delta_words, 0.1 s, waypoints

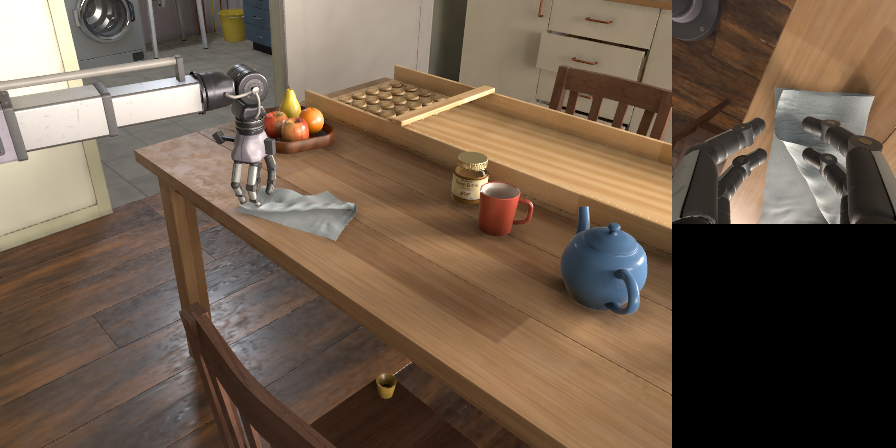R -179 613 1143, 0 100 0, 34 0 94, 37, tips 18 -26 147, 18 26 147, -18 27 146, -18 -27 146. Camera 1423, 0 52 86, 100 0 0

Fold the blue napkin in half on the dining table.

R right 72 away 38 ccw 25 close 24t500508498i500489497m500488497r500512497
